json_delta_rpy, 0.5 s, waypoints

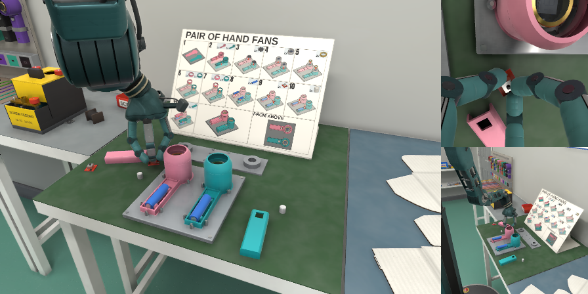R 274 280 36, -14 -24 -96, -99 2 14, 11, tips 0 -18 153, 4 2 147, -15 9 153. Base. Camera -22 -266 422, 59 62 -51, 72 -69 0

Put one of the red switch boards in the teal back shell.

{"arm": {"position": {"x": -83.0, "y": -27.0, "z": 3.0}, "rotation": {"roll": -0.3, "pitch": -0.3, "yaw": 0.0}, "grip": 0.00, "thumb": {"thumb_x": 0.0, "thumb_y": 9.4, "thumb_z": -3.7}, "index": {"index_x": 1.7, "index_y": 0.9, "index_z": 1.2}, "middle": {"middle_x": 11.1, "middle_y": -6.5, "middle_z": -5.5}}, "base": {"forward": 0.1, "left": 0.0, "turn_left": 0.0}}
